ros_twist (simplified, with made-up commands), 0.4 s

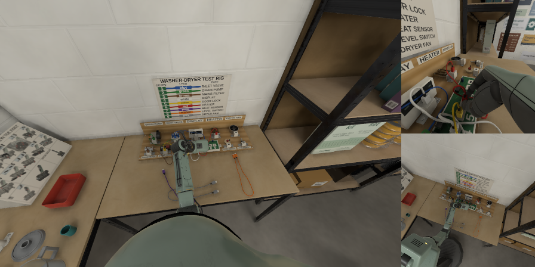R 686 -208 880, 52 -18 -83, -22 -97 7, 0, tips 19 44 148, 21 72 150, 8 54 75, -14 52 68. Base. Head -17 46. Camera 104 -23 1627, 67 -20 -72, -29 -96 0

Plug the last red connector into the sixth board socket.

twist: {linear: {x: 0.001, y: -0.001, z: -0.019}, angular: {x: 0.00, y: 0.00, z: 0.10}}
gripper: {position: 0.000}
thumb: {thumb_x: 0.000, thumb_y: 0.000, thumb_z: 0.000}
index: {index_x: 0.000, index_y: 0.000, index_z: 0.000}
middle: {middle_x: 0.000, middle_y: 0.000, middle_z: 0.000}
ring: {ring_x: 0.000, ring_y: 0.000, ring_z: 0.000}
cmd_vel: {linear: {x: 0.000, y: 0.000}, angular: {z: 0.000}}
head: {pan: 0.00, tilt: 0.00}
